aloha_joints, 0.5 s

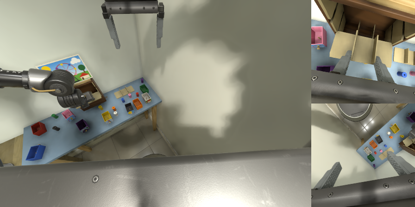R joints 157 -9 -131 89 -28 67 -158, 439 30 514, 0 0 -100, 0 100 0, 110. L joints 101 47 -129 124 -68 -45 14, 512 398 143, 52 28 -81, 49 -87 1, 53. Torso joints 735. Base. Camera 120 -4 670, 55 -3 -84, -6 -100 0
[1.768, 0.821, -2.251, 2.156, -1.180, -0.791, 0.251, 0.49, 2.748, -0.165, -2.289, 1.552, -0.496, 1.162, -2.754, 1.00, 0.735, 0.000, 0.000, 0.000]

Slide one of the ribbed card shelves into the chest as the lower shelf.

[1.712, 0.890, -2.153, 2.036, -1.105, -0.766, 0.022, 0.46, 2.748, -0.164, -2.289, 1.555, -0.496, 1.160, -2.753, 1.00, 0.735, 0.000, 0.000, 0.000]
